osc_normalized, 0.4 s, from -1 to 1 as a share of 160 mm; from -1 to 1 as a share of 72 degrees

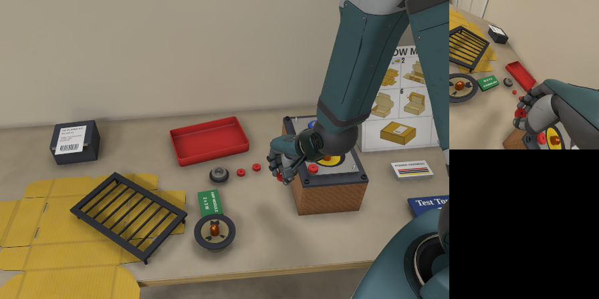R 424 -134 181, 0 0 -100, 92 -38 0, 16, tips 15 32 124, 24 63 125, 6 63 125. Base. Camera 110 386 839, 49 -53 -69, -75 -66 -3

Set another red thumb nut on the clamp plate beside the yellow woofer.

[-0.228, -0.532, 0.009, -0.001, 0.003, -0.191, 0.97, 0.000, 0.000, 0.000, 0.000, 0.000, 0.000, 0.000, 0.000, 0.000, 0.000, 0.000, 0.000]
